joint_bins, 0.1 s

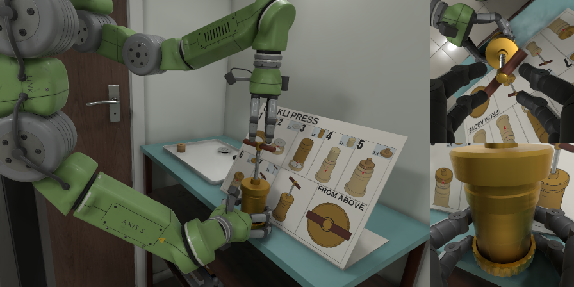R joints 3 -7 -9 74 -90 58 130, 462 -35 30, 70 69 -18, 70 -71 0, 52, tips 19 -32 146, 18 35 146, -18 42 146, -18 -40 146. L joints -31 -4 67 52 117 151 40, 464 -35 234, 0 0 -100, 32 95 0, 34, tips 18 25 146, 18 -25 146, -18 -25 146, -18 25 146. Torso joints 841. Base. Camera 219 -666 411, 21 93 -29, 98 -20 5

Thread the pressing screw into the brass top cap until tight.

128 128 128 128 128 128 128 75 128 128 128 128 128 128 128 128 128 128 128 128 128 128 128 128 128 128 170 68 128 128 128 128 128 128 128 128 128 128 128 128 128 128 128 128
